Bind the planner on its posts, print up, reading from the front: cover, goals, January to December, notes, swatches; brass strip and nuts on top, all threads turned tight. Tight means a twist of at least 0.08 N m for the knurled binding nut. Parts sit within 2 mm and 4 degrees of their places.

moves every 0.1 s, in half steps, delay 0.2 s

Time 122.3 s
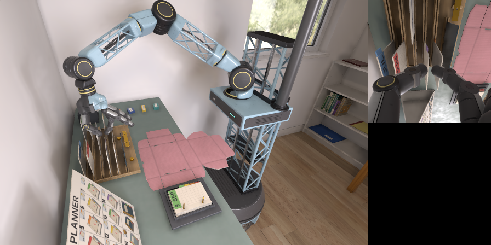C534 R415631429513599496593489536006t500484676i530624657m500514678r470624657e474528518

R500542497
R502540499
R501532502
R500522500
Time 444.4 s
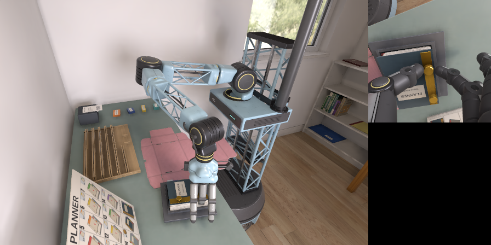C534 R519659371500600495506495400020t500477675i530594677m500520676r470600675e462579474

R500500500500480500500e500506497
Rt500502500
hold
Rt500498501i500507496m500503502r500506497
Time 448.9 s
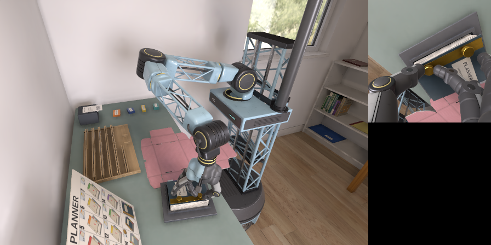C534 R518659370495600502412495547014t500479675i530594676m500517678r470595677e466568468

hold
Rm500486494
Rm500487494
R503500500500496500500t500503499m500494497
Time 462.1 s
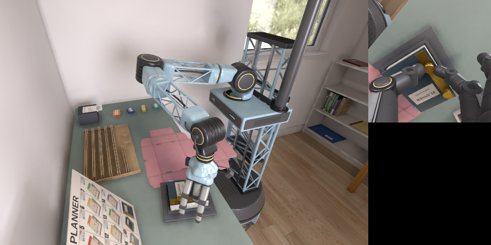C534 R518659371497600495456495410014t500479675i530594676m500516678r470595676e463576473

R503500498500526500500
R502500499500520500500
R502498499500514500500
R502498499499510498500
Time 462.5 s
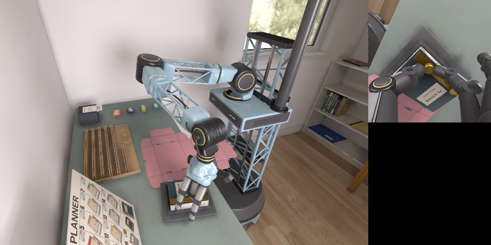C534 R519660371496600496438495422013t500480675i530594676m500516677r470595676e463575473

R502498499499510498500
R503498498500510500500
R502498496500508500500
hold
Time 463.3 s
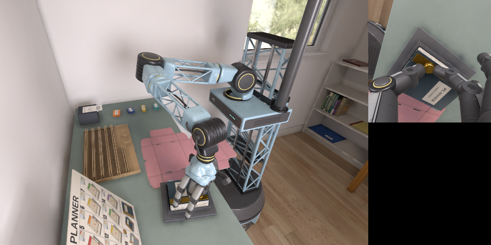C534 R518660371496600497429495430013t500480675i530594676m500516677r470595676e463574472

hold
R500500500
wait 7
Rt500516494m500476489
Rt500507498m500489496
Rt500499500m500499500
R502500499m500501500
hold
Rt500500499m500500499
Rt500498500i500502499m500502500r500502499
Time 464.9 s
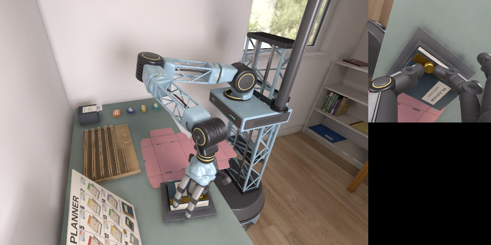C534 R518659371496600496430495429017t500478675i530594676m500518678r470595676e463574472

Rt500494500i500507497m500507500r500507497
Rt500489500i500515492m500512500r500516492
Rt500487500i500517491m500512500r500517490
Ri500516490r500516489
Rt500496500i500513491r500514489
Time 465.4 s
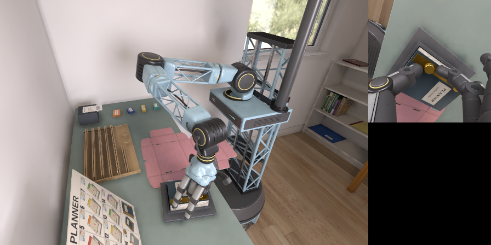C534 R519660371496600496430495429029t500473675i530602673m500525678r470603673e463574472

Ri500511491r500510492
R500498500r500507495
R500496500i500504496
R500486500
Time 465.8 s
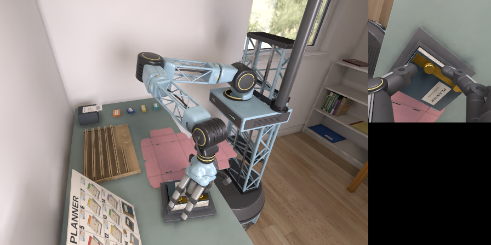C534 R519660371496600497430495429045t500464675i530621659m500533678r470622659e463574472

R500472500i500501499
R500452503e503478505
R500434503i500501500e504470509
R497420512e504458519
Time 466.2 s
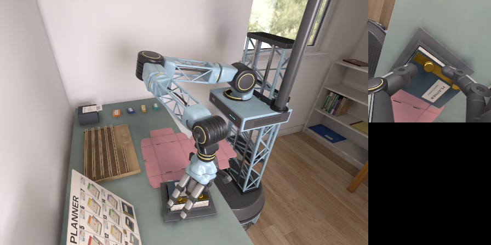C534 R519655371496600496430495429045t500464675i530624657m500533678r470625657e464570473

R496406525e503448532
R494404543e501448549
R491410556e500452559
R490426554e499462557
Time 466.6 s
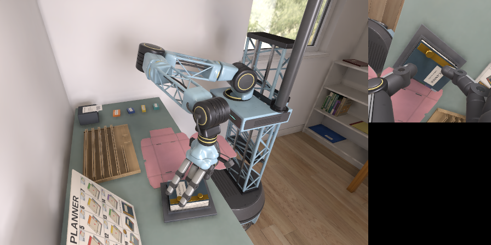C534 R518640374496600496430494429045t500464675i530625656m500533678r470625657e464563477

R491442546e499472547
R495466528e500484527
R498488511
hold
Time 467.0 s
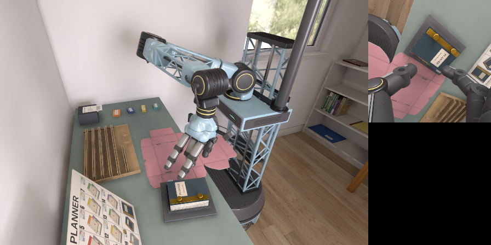C534 R516624385496600496430494429045t500464675i530625657m500533678r470625657e464555489

hold
hold
R500500500
hold
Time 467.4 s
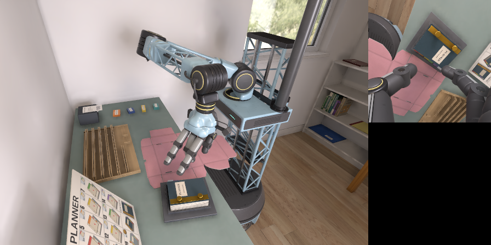C534 R516622386496600496430495429045t500464675i530625657m500533678r470625657e464554491

hold
hold
hold
hold
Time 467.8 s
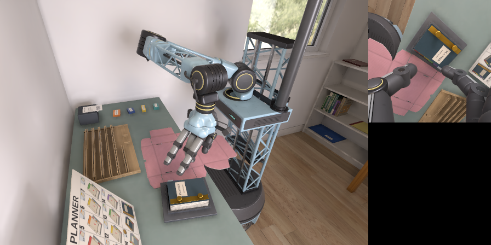C534 R516622386496600497430495429045t500464675i530625657m500533678r470625657e464554490

hold
hold
hold
hold
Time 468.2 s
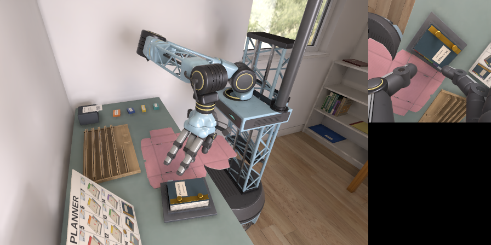C534 R516622386496600497430495429045t500464675i530625657m500533678r470625657e464554490

done
